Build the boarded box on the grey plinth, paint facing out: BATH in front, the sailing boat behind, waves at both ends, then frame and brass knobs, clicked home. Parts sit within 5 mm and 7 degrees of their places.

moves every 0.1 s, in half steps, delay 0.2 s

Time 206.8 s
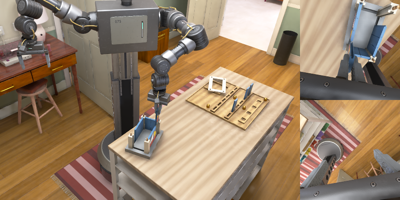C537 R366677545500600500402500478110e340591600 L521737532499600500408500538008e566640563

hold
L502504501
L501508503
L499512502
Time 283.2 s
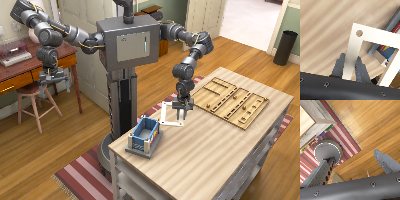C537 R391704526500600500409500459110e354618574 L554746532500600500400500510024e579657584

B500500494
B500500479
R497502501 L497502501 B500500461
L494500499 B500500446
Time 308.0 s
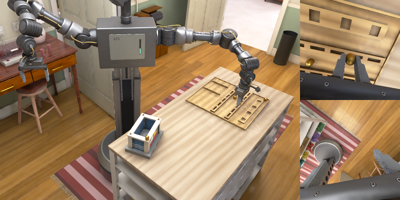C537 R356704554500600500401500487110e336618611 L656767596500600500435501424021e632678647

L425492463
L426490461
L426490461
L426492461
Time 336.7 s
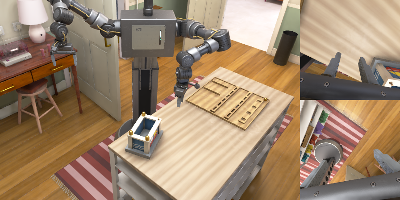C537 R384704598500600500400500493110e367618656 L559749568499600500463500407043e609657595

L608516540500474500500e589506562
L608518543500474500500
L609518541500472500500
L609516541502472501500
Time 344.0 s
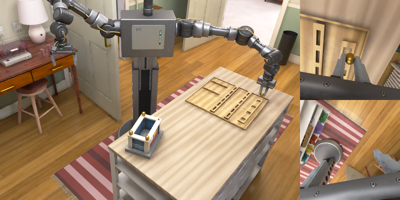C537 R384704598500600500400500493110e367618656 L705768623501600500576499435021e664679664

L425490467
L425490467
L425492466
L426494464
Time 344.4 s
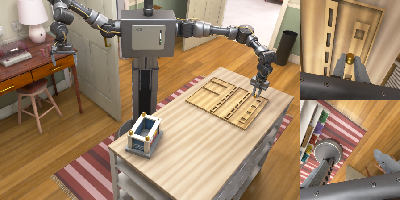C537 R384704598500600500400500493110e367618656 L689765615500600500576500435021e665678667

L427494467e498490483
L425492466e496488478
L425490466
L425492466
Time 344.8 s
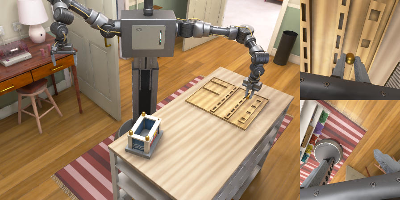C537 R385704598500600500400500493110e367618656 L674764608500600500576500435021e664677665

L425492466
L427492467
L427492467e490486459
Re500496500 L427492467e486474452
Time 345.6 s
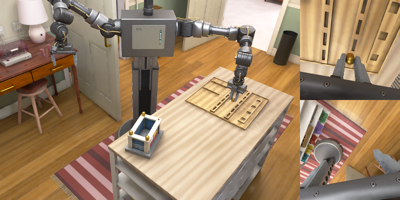C537 R385704598500600500400500493110e367618656 L644759595500600500576500435021e660672649

L425492466e471474442
L425492466e466476439
L425490466
L427490467
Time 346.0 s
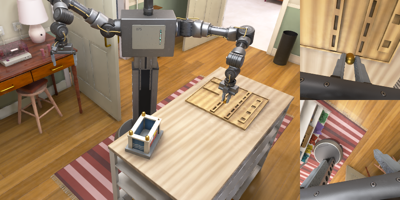C537 R385704598500600500400500493110e367618656 L631758589500600500576500435021e655668638

L427492467
L427492467
L425492466e454480445
L425492466e446470443
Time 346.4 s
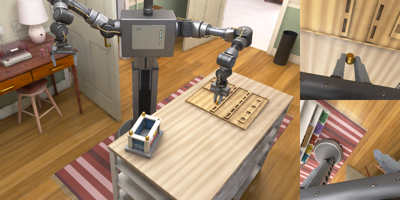C537 R384704598500600500400500493110e367618656 L616755582500600500576500435021e648665626

L425490466e444474444
L425490466e447480450
L427492467
L429492467
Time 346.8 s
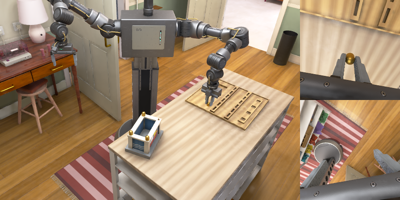C537 R384704598500600500400500493110e367618656 L600753574500600500576500435021e638661615

L427492467
L425492466
L427492467
L427492467
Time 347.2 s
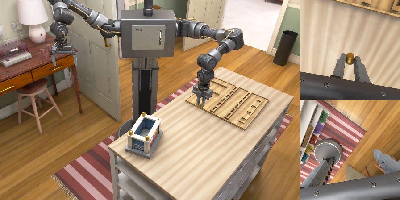C537 R385704598500600500400500493110e367618656 L585751567500600500576500435021e626660605

L425492466e431486464
L427492467e432490467
L428490465e428490469
L427492467e429496472
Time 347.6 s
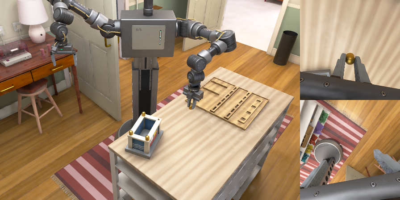C537 R384704598500600500400500493110e367618656 L570749560500600500576500435021e613659597

L425492466e420482476
L426492468e418478480
L427490467
L427490467
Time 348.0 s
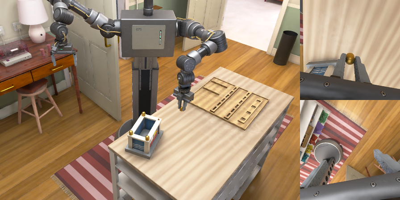C537 R384704598500600500400500493110e367618656 L555747553500600500576500435021e598657591

L427492467
L428492465
L426492464
L429492467
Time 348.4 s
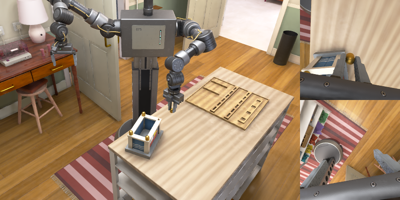C537 R384704598500600500400500493110e367618656 L540745547500600500576500435021e582656588

L440492473
L454494480
L474498489
hold
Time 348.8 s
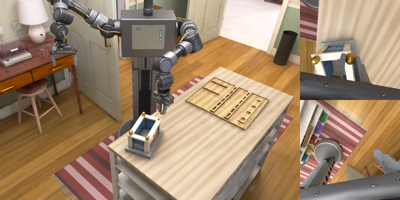C537 R384704598500600500400500493110e367618656 L528743541500600500576500435021e564658587

hold
hold
hold
hold
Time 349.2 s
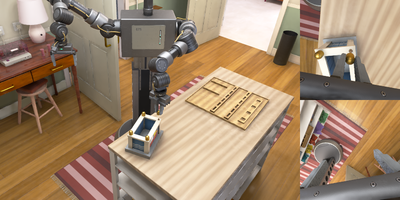C537 R384704598500600500400500493110e367618656 L523743539500600500576500435021e559658587

L501514498
L504526497
L504532497
L503530499
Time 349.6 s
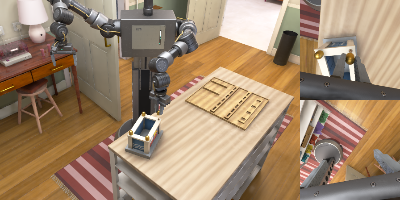C537 R384704598500600500400500493110e367618656 L523743539500600500576500435021e559659587

L500528500
L500526500
L500522500
L500520500
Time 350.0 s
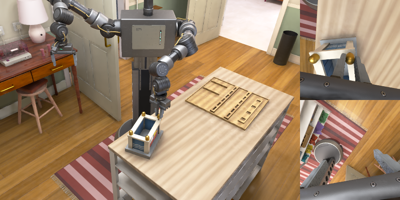C537 R384704598500600500400500493110e367618656 L524749538500600500576500435021e559663587

L500514500
hold
hold
L500512500
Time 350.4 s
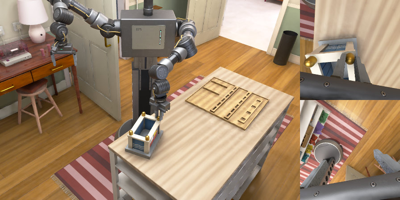C537 R384704598500600500400500493110e367618656 L523753538500600500576500435021e558665586

L500518500
L501520498
hold
L501520498
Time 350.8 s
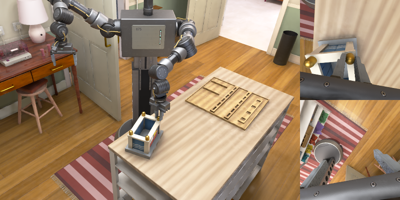C537 R384704598500600500400500493110e367618656 L523753538500600499576500435021e558666586

hold
hold
L501512498e504496500
L501506498500500500521e502490501
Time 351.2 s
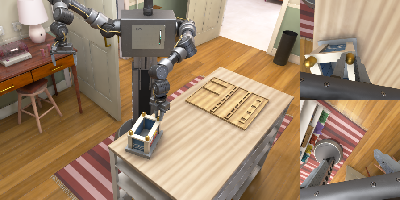C537 R384704598500600500400500493110e367618656 L524753538500600500576500435021e558666586

hold
L500504500
hold
hold
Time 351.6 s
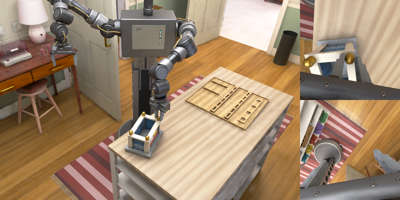C537 R384704598500600500400500493110e367618656 L524753538500600500576500435032e558665587

hold
hold
hold
L500500500
L500482500
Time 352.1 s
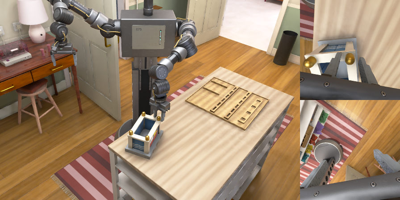C537 R384704598500600500400500493110e367618656 L524753538500600499576500435042e558665586

L500458500
L500426500
L502402501500500500528
L508390506e506416519
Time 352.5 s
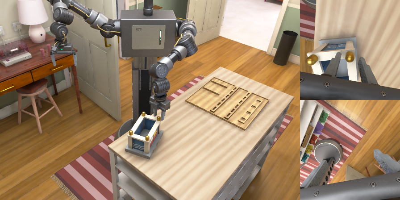C537 R384704598500600500400500493110e367618656 L523751538500600500576500435042e558662587

L519392515e519408524
L544406532e557410525
L566426546e586416529
L583452557e607432529
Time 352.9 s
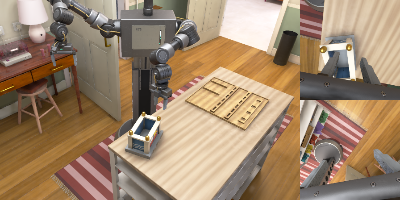C537 R384704598500600500400500493110e367618656 L524731539500600499576499435051e560647590

L586472560e610454528
L571488550e590476522
L548496534e561486518
L523500516
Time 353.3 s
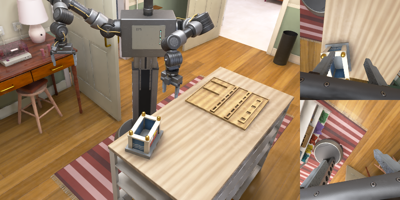C537 R385704598500600500400500493110e367618656 L540716549500600499576499435070e580633596

L506502505
hold
hold
hold
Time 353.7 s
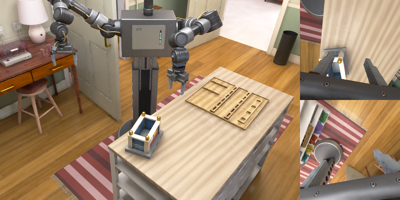C537 R384704598500600500400500493110e367618656 L546716554500600499576500435070e588632598

hold
hold
L500502500
hold
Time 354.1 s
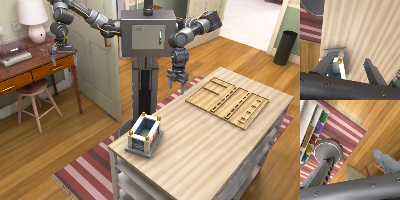C537 R385704598500600500400500493110e367618656 L546716554500600499576500435070e588632598

L503502499
hold
hold
hold
hold
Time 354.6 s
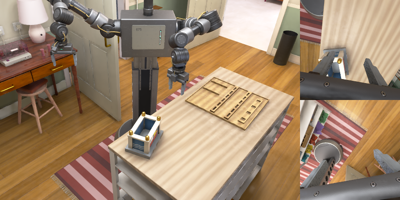C537 R384704598500600500400500493110e367618656 L546716554500600500576500435070e588632598

hold
hold
hold
hold
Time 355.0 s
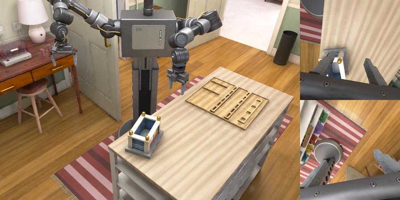C537 R384704598500600500400500493110e367618656 L546716554500600499576500435070e588632598

hold
hold
hold
hold
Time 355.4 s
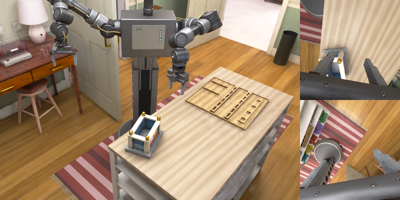C537 R384704598500600500400500493110e367618656 L546716554500600499576500435070e588632598

done
